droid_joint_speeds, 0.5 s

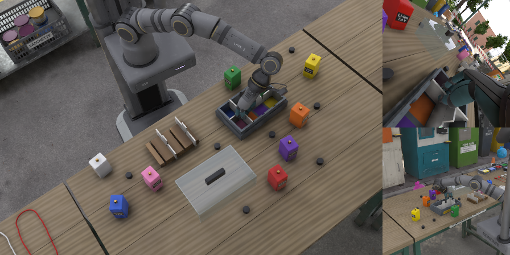R joints -37 58 -7 49 -29 92 114, 535 196 48, -5 -6 -100, 19 -98 5, 0, tips 13 33 104, 20 46 105, 6 46 105. Torso joints 521. Base. Camera 1204 -217 1285, -50 16 -85, 46 88 -10

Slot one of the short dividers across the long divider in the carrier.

[0.00, -0.02, 0.00, -0.01, 0.00, 0.02, -0.01, 1.00, 0.000, 0.000, 0.000, 0.000, 0.000, 0.000, 0.000, 0.000, 0.000, 0.000, 0.000, 0.000, 0.000]
